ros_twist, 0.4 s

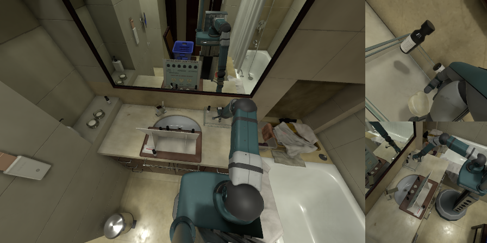R 720 -55 855, 1 -13 -99, 100 8 0, 34, tips 15 13 124, 15 80 125, 6 44 74. Base. Head 8 55. Camera 12 183 1755, 57 8 -82, 14 -99 0

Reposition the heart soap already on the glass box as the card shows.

twist: {linear: {x: 0.000, y: 0.003, z: -0.002}, angular: {x: -0.39, y: -0.11, z: 0.51}}
gripper: {position: 0.033}
thumb: {thumb_x: 0.000, thumb_y: 0.000, thumb_z: 0.000}
index: {index_x: 0.000, index_y: 0.000, index_z: 0.000}
middle: {middle_x: 0.000, middle_y: 0.000, middle_z: 0.000}
cmd_vel: {linear: {x: 0.000, y: 0.000}, angular: {z: 0.000}}
head: {pan: 0.00, tilt: 0.00}
